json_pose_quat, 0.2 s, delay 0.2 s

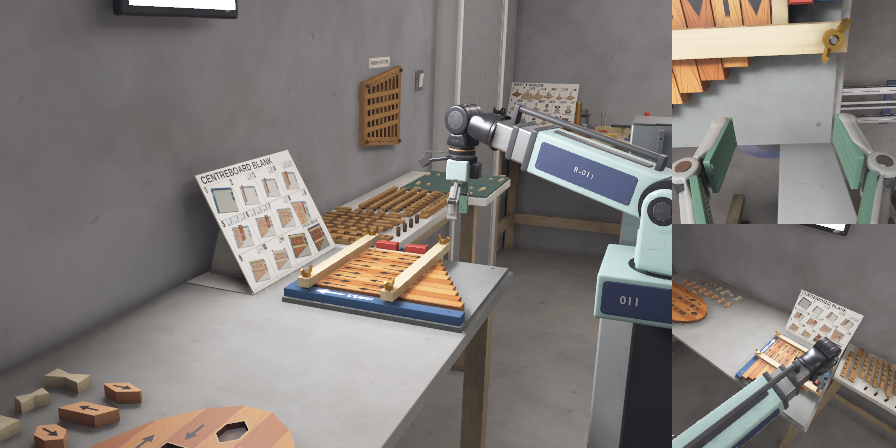R -118 -480 1017, 0 -3 -100, -100 1 0, 71. Base. Camera 1554 -31 1440, -88 -41 -26, -42 91 0
{"arm": {"position": [-0.118, -0.480, 1.017], "rotation": [0.009, 0.704, -0.711, 0.010], "gripper": 0.071}, "base": [0.000, 0.000, 0.000]}

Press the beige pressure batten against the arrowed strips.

{"arm": {"position": [-0.118, -0.480, 1.030], "rotation": [-0.002, 0.704, -0.711, 0.001], "gripper": 0.096}}
